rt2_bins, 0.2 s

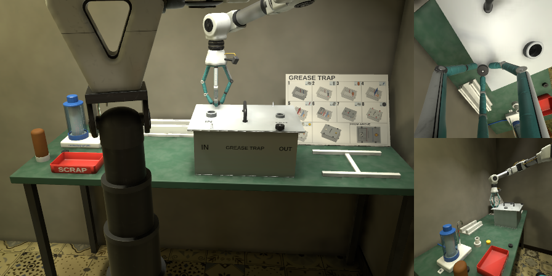R 506 -358 197, 0 0 -100, -25 97 0, 33, tips 0 -23 199, 20 12 200, -20 11 200. Base. Camera -801 -38 610, 90 -19 -39, -22 -98 -1

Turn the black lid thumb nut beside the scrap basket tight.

0 128 128 128 128 128 212 207 128 128 128 128 128 128 128 128 128 128 128 128
